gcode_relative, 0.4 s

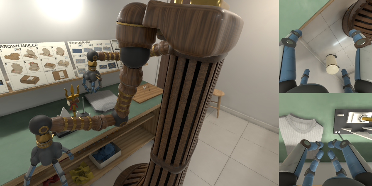R 627 14 211, 9 -1 -100, 81 58 6, 28, tips 0 -24 179, 24 0 179, 0 24 179, -24 0 179. L 305 549 67, 0 0 -100, 0 -100 0, 195, tips 0 110 179, 110 0 179, 0 -110 179, -110 0 179. Base. Camera -283 774 791, 47 -76 -45, -82 -56 10

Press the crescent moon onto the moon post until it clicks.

T1 G91 G1 X-12.3 Y-96.8 Z-8.6 A-0.1 B0.6 C0.2 S28.2
T2 G91 G1 X-0.1 Y-0.5 Z0.3
